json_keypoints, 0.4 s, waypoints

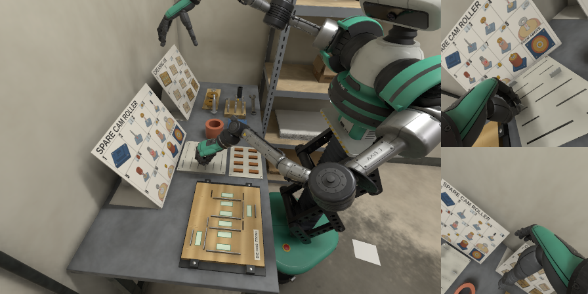R 655 -159 432, -3 1 -100, 100 0 -3, 96, tips 15 -12 123, 21 106 124, 4 106 125, -13 107 122, -28 104 102. L 555 56 48, 10 2 -100, -99 7 -10, 0, tips 15 -41 124, 23 -53 125, 5 -52 125, -10 -41 58, -21 -40 52. Base. Camera 506 624 657, -1 -73 -68, -100 -1 3
{"right": {"points": [659.3, -160.8, 552.4, 597.5, -159.6, 434.3, 713.4, -159.2, 430.6], "thumb": [15.0, -12.0, 123.1], "index": [21.1, 105.6, 124.2], "middle": [3.9, 106.3, 125.3], "ring": [-12.5, 106.7, 121.6], "little": [-28.2, 104.4, 102.2]}, "left": {"points": [543.4, 54.4, 167.7, 545.2, 57.0, 47.4, 565.1, 55.5, 49.3], "thumb": [14.9, -40.6, 123.9], "index": [23.0, -53.3, 124.9], "middle": [4.9, -52.0, 125.2], "ring": [-9.5, -40.7, 57.5], "little": [-21.3, -40.1, 52.4]}, "base": [0.0, 0.0, 0.000]}

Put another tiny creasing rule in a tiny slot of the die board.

{"right": {"points": [659.3, -160.8, 552.2, 597.5, -159.7, 434.1, 713.5, -159.3, 430.4]}, "left": {"points": [529.1, 107.3, 199.8, 530.9, 115.0, 79.7, 550.9, 113.4, 81.5], "thumb": [17.0, -56.9, 117.5], "index": [21.6, -46.2, 122.0], "middle": [5.3, -43.7, 121.6], "ring": [-10.5, -41.6, 56.7], "little": [-21.5, -41.5, 51.1]}, "base": [0.1, -0.2, 0.000]}
